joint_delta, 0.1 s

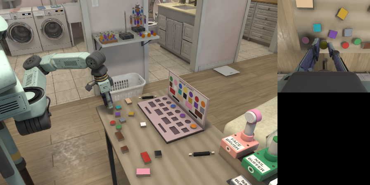R joints -78 99 67 134 73 94 134, 572 43 908, 14 -4 -99, -22 -98 0, 26. Torso joints 588. Base. Camera 202 -755 1492, 49 70 -52, 81 -59 -3

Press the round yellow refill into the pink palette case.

R577523521442509492481488 B500500500
